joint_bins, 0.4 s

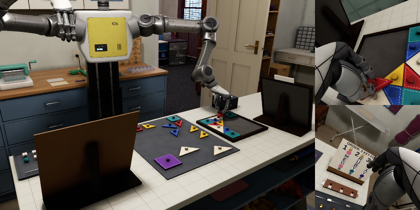R joints 72 72 -29 115 -102 102 -126, 531 -238 1318, 0 0 -100, 100 0 0, 104, tips 9 -10 133, 25 112 135, 7 113 135, -11 113 131. L joints 51 84 -100 115 22 -61 130, 518 520 886, 0 0 -100, -64 -77 0, 6, tips 17 -38 134, 26 -61 136, 7 -59 135, -11 -47 61. Torso joints 825. Base. Camera 1603 -327 1423, -86 37 -35, 39 92 0

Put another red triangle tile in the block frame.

128 128 128 128 128 128 128 255 128 128 128 128 128 128 128 128 128 128 128 128 117 136 130 112 122 152 124 0 128 128 128 128 128 128 128 128 128 128 128 128 128 128 128 128
